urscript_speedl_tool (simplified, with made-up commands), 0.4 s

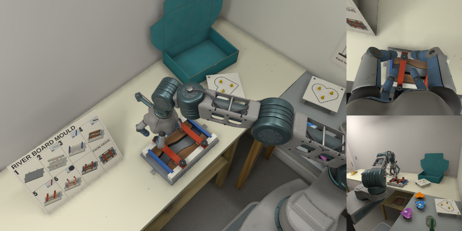R -62 936 555, -16 98 11, 98 14 14, 53, tips 0 -36 157, 36 0 157, 0 36 157, -36 0 158. Base. Camera 1049, -1 83 56, 100 1 0

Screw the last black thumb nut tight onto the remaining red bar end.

speedl(in_tool([-0.008, 0.008, -0.092, 0.38, 0.43, -0.29]), a=5)
rq_move(152)
set_thumb([0.000, 0.000, 0.000])
set_index([0.000, 0.000, 0.000])
set_middle([0.000, 0.000, 0.000])
set_ring([0.000, 0.000, 0.000])
set_base([0.000, 0.000, 0.000])
